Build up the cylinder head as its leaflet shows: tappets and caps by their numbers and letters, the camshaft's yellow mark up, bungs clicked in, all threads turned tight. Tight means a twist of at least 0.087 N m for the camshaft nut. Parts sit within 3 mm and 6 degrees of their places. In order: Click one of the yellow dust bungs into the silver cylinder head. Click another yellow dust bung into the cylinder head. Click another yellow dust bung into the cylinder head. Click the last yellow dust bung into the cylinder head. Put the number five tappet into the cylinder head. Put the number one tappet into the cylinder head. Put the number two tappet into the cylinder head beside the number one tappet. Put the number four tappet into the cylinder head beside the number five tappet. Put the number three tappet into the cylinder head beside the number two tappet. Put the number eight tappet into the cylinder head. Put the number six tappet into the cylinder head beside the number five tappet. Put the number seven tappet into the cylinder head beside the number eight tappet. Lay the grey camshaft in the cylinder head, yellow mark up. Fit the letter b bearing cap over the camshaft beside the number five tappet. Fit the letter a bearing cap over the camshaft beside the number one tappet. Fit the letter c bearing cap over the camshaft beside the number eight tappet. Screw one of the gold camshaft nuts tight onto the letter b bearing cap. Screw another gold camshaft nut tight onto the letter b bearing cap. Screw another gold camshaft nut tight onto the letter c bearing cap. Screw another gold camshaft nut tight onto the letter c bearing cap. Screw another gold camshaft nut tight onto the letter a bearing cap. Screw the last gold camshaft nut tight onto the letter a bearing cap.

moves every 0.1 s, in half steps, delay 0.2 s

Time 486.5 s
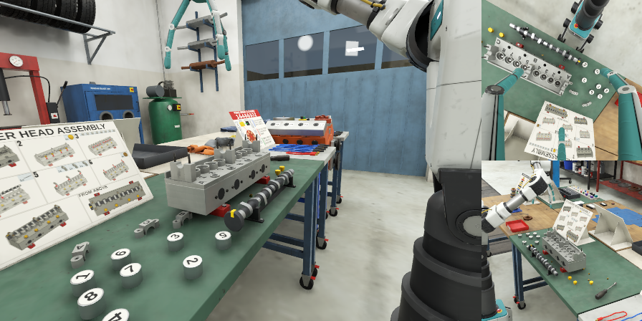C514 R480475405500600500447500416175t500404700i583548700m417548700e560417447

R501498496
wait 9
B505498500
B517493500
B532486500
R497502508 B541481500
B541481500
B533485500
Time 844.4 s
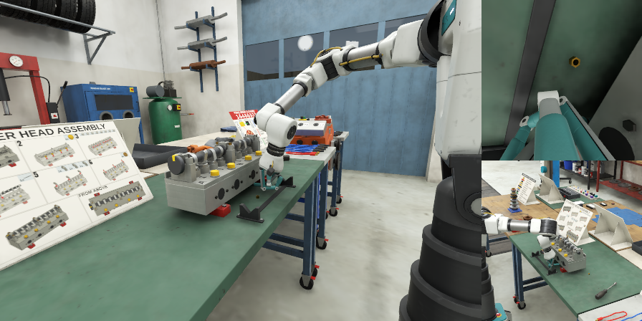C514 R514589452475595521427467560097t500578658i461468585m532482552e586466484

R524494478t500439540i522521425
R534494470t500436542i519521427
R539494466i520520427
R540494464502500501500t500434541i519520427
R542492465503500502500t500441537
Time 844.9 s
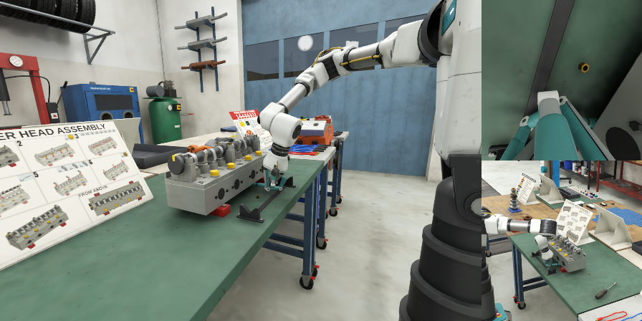C514 R518588449474594520427467560097t500578659i462468585m532482552e587466485

R536490466506500506500t500435540i520521425
R530486469510500511500t500442536i519519426
R514484475517500518500t500437538i521521425
R499484483523500527500t500439538i516519425
R489484488527500532500t500436542i516520425e467528485
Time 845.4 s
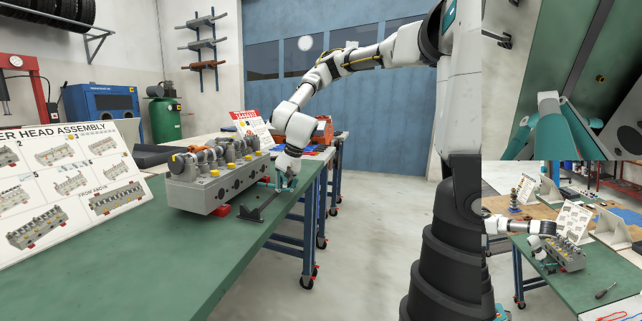C514 R526587443470592524429462559097t500579657i461468585m532482552e588467485

R485484490527500535500i520520427
R485484490527500532500i517519424
R486486488524500530500t500434541i520520427
R491490492516500520500t500430542i522521425
Rt500438539
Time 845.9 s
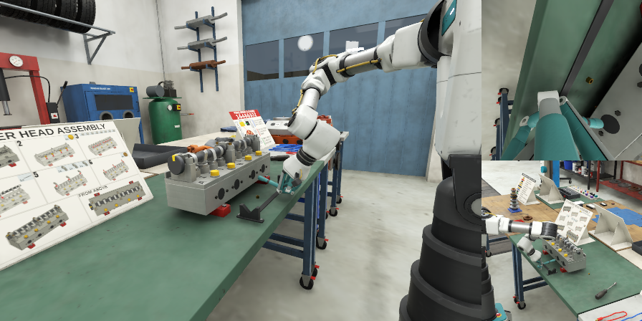C514 R522583442451578540440437549097t500578658i461468585m532482552e581473482

Rt500433541i519521426
Rt500439537i519520427
Rt500440538
Rt500434541i520521425
Rt500430544i519519426
Rt500440538i521521425
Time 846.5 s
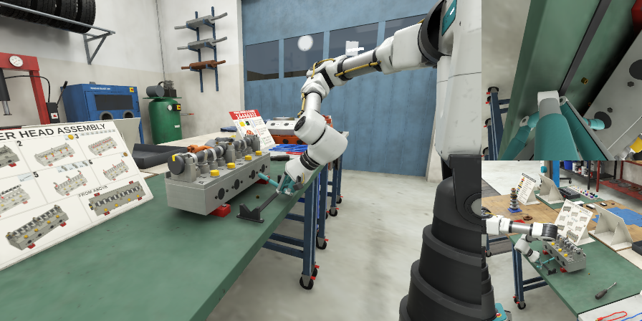C514 R521582441446572544444431546097t500579657i462468585m532482552e579477480

Rt500435539i516519425
Rt500442536i516520425
Rt500437539i520520427
Rt500440539i517519424
Rt500436542i520520427
Ri522521425
R504500501495498492500t500436541
R511502505490494482500t500431542i519521426
R517504511483490472500t500440538i519520427
R520506513479488467500t500435539
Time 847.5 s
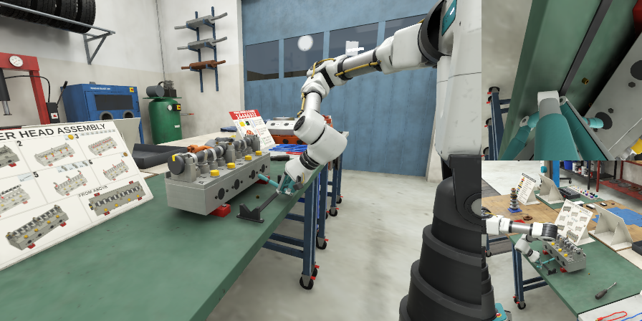C514 R521582442448574542442433546097t500578659i462468585m532482552e579477481

R520506513477486466500t500442536i520521425e563452527
R518508512477486466500t500437538i519519426e565468525
R517508514475486465500t500437540i521521425e568488523
R516508513476486467500t500436542i516519425e561494521
R501508517480490472500i516520425e540502512
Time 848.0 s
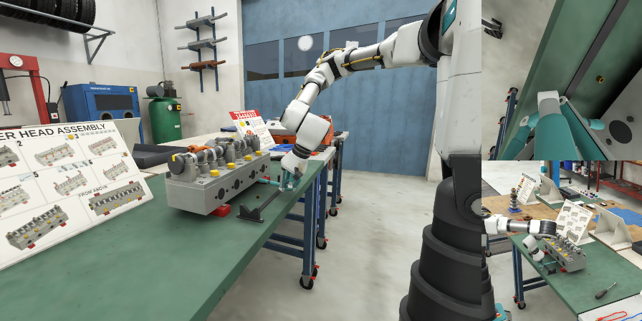C514 R527585444464590526424456548098t500579655i461468585m532482552e589467485

R482510520484492480500i520520427e514500504
R464510522t500431541i517519424
R453508524494498494500t500438538i520520427
R448504528498500499500t500433541i522521425
R446502527501500503500t500439538
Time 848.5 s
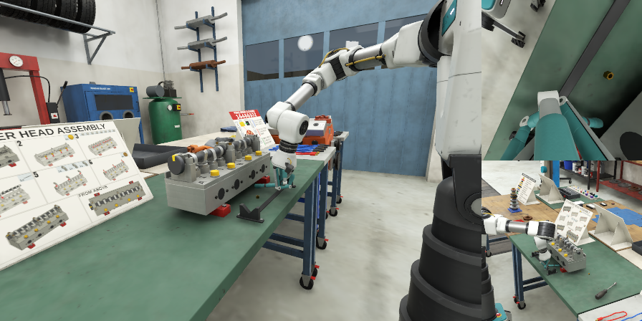C514 R525588447478597513416475548097t500578658i461468585m532482552e595466487

R453504524504500505500t500437539i519521426
R458504520505500508500t500437539i519520427
R472502517t500433543
R481500514t500431543i520521425
R490498512t500442537i519519426
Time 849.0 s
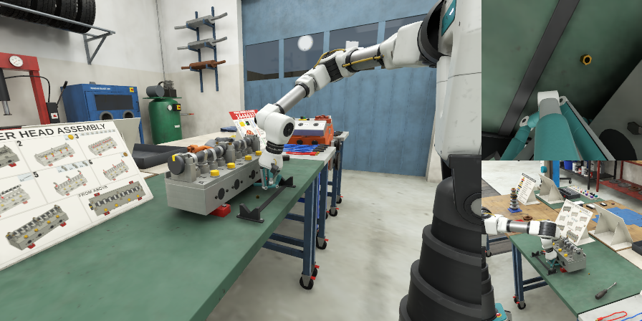C514 R514589453476596514416473547097t500579657i462468585m532482552e591468486

R491498511502500501500t500437538i521521425
R491498511t500437540i516519425
R491498511502500504500t500436542i516520425
R491500511502500504500i520520427
R491500511502500504500t500434541i517519424
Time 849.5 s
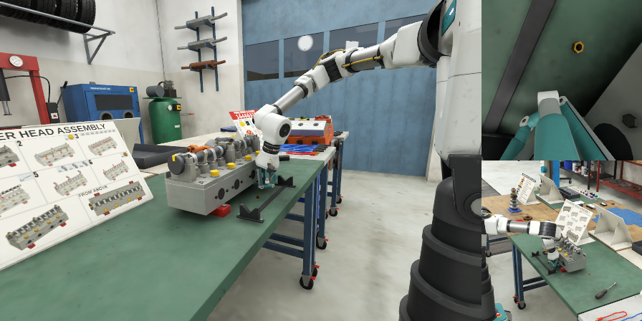C514 R512589456475596514417471547097t500579657i461468585m532482552e590468486

R493498507t500431542i520520427
R495498504t500438539i522521425
R497498501500500500500t500433540
Rt500439537i519521426
R500498500t500440538i519520427
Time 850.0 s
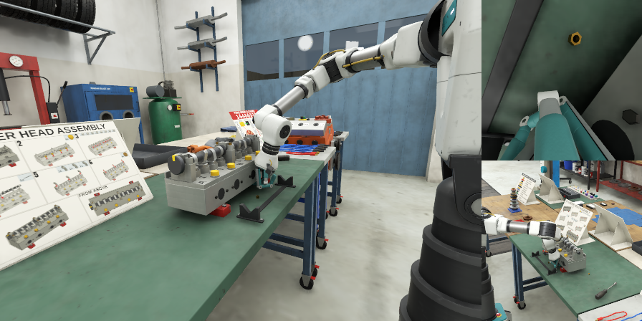C514 R510590458472595516417468546097t500578659i462468585m532482552e590468486

Rt500434541
Rt500430543i520521425
Rt500440538i519519426
R502498497t500435540i521521425
R515496488496500495500t500442536i516519425
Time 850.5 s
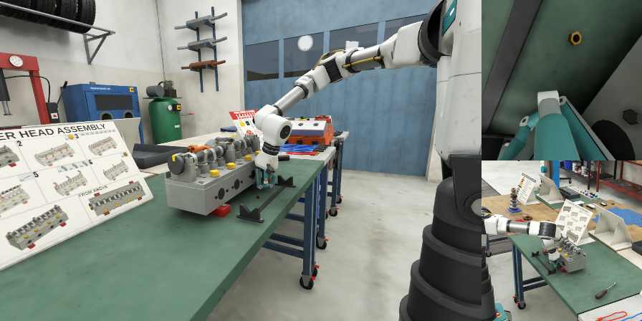C514 R510590458472595516418468546097t500578659i461468585m532482552e590468486

R529494478494500494500t500437539i516520425e508490503
R544492469494500491500t500440539i520520427e514490504
R551490462495500492500t500436542i517519424
R553492458497500493500i520520427
R555492457t500434541i522521425
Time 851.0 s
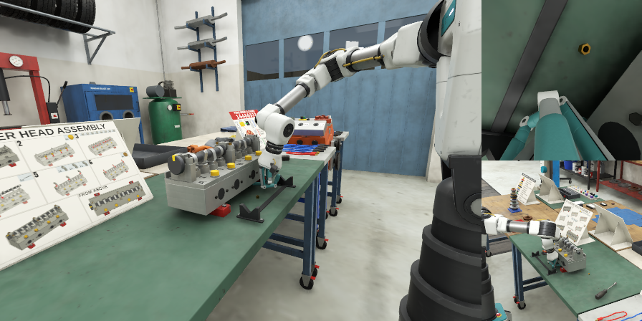C514 R515589455475596514417472547097t500578658i461468585m532482552e591467486

R554490454502500501500t500441537
R553488456504500505500t500435540i519521426
R538486463510504514500t500442536i519520427
R520484470516508523500t500437539
R503484478521512530500t500440539i520521425
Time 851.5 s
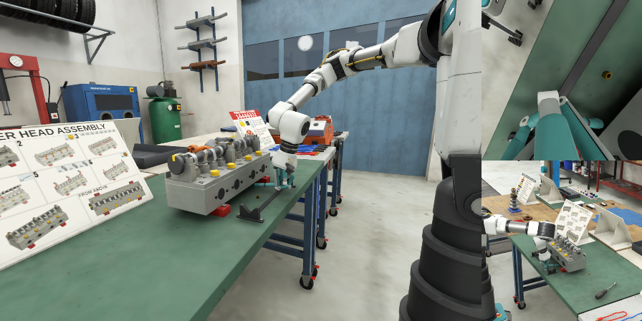C514 R526587446475596514417471547097t500578658i462468585m532482552e595467487

R490484482523516534500t500436542i519519426
R484484487524516537500i521521425
R482486488525516538500t500434540i516519425
R482486491523516534500t500441537i516520425
R485488490521514530500t500435540i520520427e460546481
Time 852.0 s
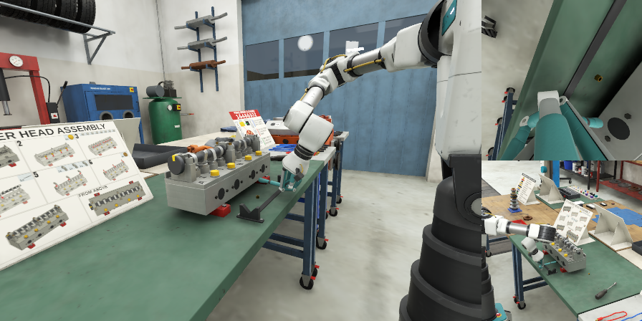C514 R525584444457585531430447548097t500578659i461468585m532482552e593473487

R490490493513510520500t500442537i517519424
Rt500438538i520520427
Rt500440538i522521425
R501498498502500501500t500436541
Rt500436542i519521426
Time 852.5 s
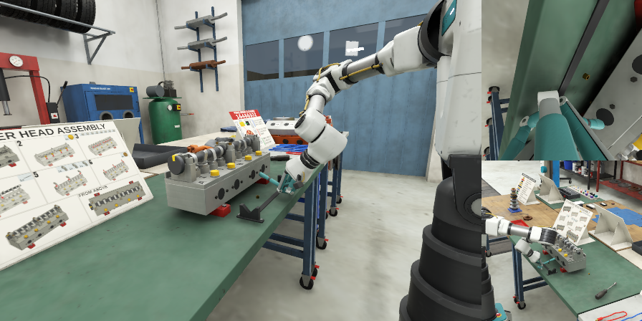C514 R522581443447572544444431547098t500579656i462468585m532482552e586481483

Rt500436541i519520427
Rt500431542
Rt500440538i520521425
Rt500435540i519519426
Rt500442537i521521425
Rt500438539i516519425
Rt500440539i516520425
Rt500436541i520520427
Rt500434542i517519424
R502494497501500498500t500431542i520520427
R505474496498500496500t500438538i522521425
R506450494492500490500t500433540
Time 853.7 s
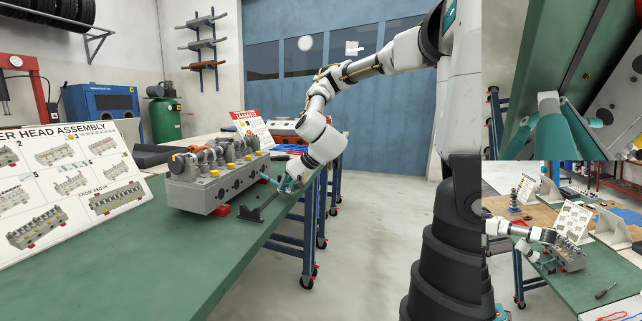C514 R522581443446572544445431546097t500577659i461468585m532482552e586481483

R509422494484500480500t500438537i519521426
R510402495480500472500t500440538i519520427
R510394492474500466500t500434541
R510396492471500464500t500430544i520521425
R507400493469500463500t500430543i519519426
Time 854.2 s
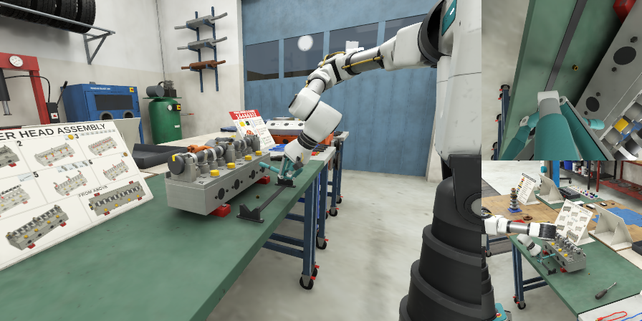C514 R524569443456581537437442551097t500579656i461468585m532482552e590471486

R506402494469502463500t500438538i521521425
R506402494471502464500t500443535i516519425
R507400493471500464500t500437537i516520425
R507398493471500464500t500437540i520520427
R508396491471500467500t500431543i517519424e518466498
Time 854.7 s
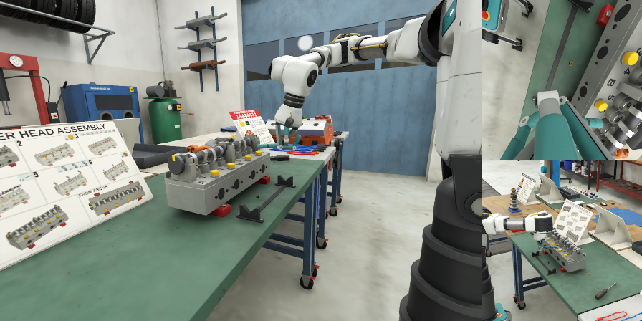C514 R528549440479596518426473561097t500578657i461468585m532482552e601454488

R508408491477500473500t500430544i520520427e511472498
R510426492483500482500t500440538i522521425
R506454494t500435539
R505480496496500495500t500442535i519521426
Rt500437538i519520427
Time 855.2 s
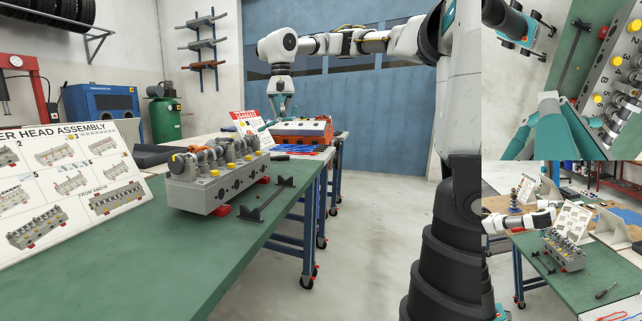C514 R531530438499600501423498564097t500578659i462468585m532482552e604448487

Rt500437540
Rt500436542i520521425
Ri519519426 B501500500
Rt500436541i521521425 B509502500
R499498497t500431542i516519425 B522504500
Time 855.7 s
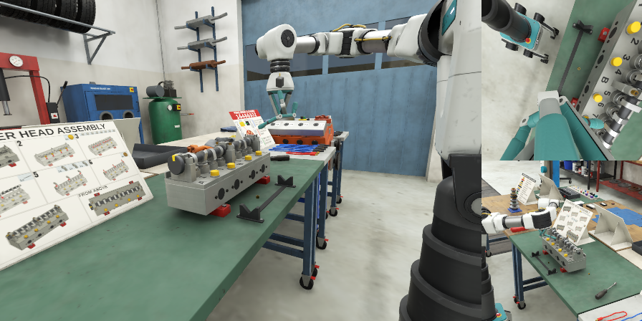C514 R531529438500600500423500564097t500578658i461468585m532482552e604447487

Rt500440538i516520425 B538507500
Rt500435540i520520427 B549509500
Rt500442536i517519424 B556511500
Rt500437538i520520427 B556511500
Rt500439539i522521425 B551510500
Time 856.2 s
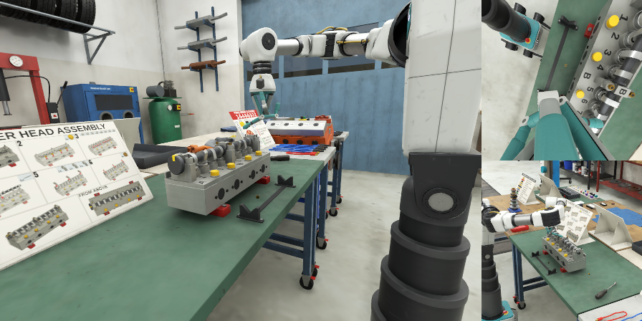C514 R515529445500600500423500564097t500578658i461468585m532482552e590447492

Rt500436542 B541507501
Ri519521426 B526504501
Rt500436540i519520427
Rt500431542
Rt500440538i520521425
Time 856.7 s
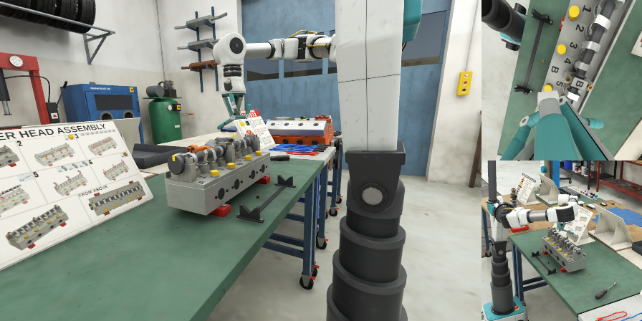C514 R495529453501600500423501563097t500578658i462468585m532482552e569447501

Rt500438539i519519426
Rt500432541i521521425
Rt500442538i516519425
Rt500438539i516520425
Rt500440539i520520427
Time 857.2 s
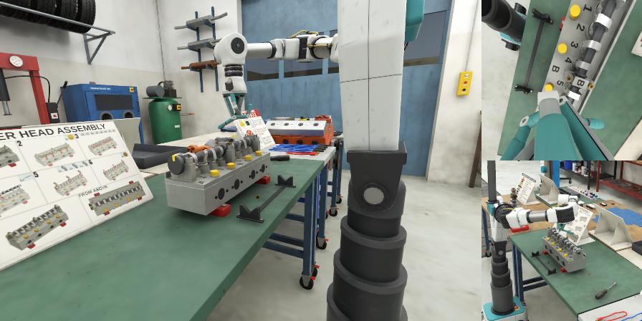C514 R496529453500600500423500563097t500578658i461468585m532482552e569447502

Rt500436541i517519424
Ri520520427
Rt500431542i522521425
Rt500440538
Rt500435540i519521426
Rt500442536i519520427
Rt500438539
Rt500440539i520521425
Rt500436542i519519426
Ri521521425
Rt500434541i516519425
Rt500441537i516520425
Rt500435540i520520427
R489494502500510500500t500442537i517519424
R473490511499524497500t500438539i520520427
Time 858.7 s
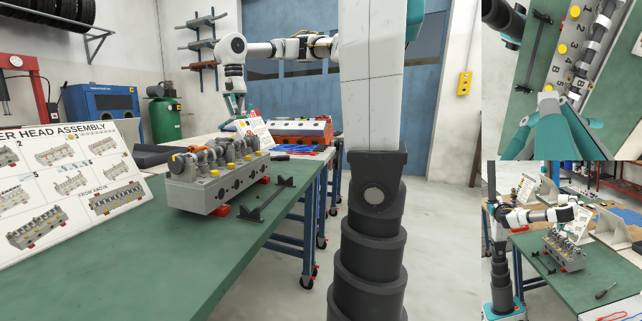C514 R496529452500600500423500563097t500578657i461468585m532482552e568447501

R451496523497544493500t500440539i522521425
R432510534497564491500t500436541
R423524538496580488500i519521426
R423532538496588488500t500431542i519520427e439514484
R427532536499590487500t500438538e443514484
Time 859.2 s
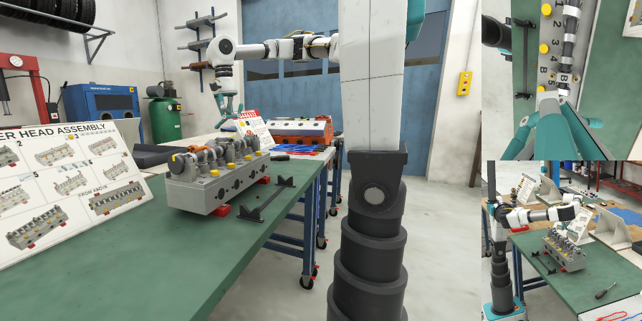C514 R487529457504600497443504582097t500578658i462468585m532482552e563447500

R433532533500592486500t500433540i520521425e444514483
R439532532501592484500t500439537i519519426e444520480
R439532532504592483500t500437540i521521425e440522478
R441530528505590482500i516519425e438520474
R445532526508590481500t500436542i516520425
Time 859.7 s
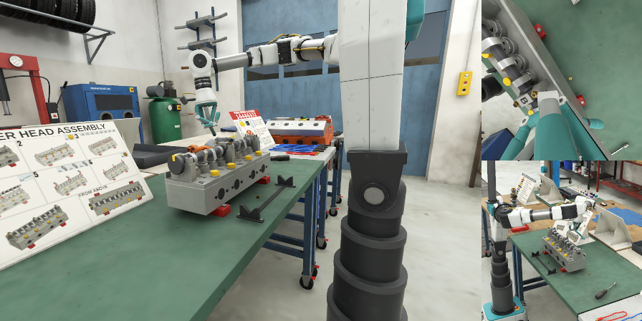C514 R473537464512599490509509599097t500579656i461468585m532482552e550451496

R449538524509590479500t500436541i520520427
R451542523510590478500t500432542i517519424
R458548520511590476500t500440537i520520427
R463554516511590476500t500435540i522521425
R471562515514588475500t500442536
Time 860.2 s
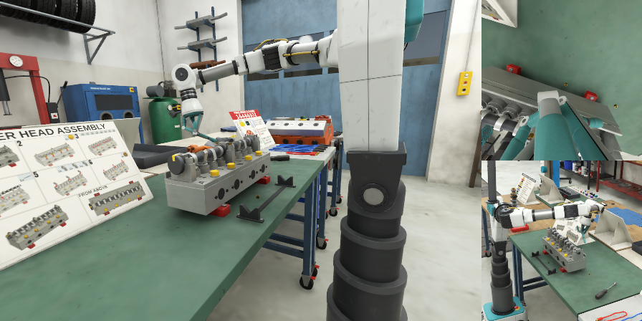C514 R461545470520597484569497572097t500578659i461468585m532482552e536456490

R476566511515588474500t500438539i519521426
R484570506516586472500t500440539i519520427
R491574503517586470500t500436542
R498580499520586470500i520521425
R505584496521586468500t500434541i519519426
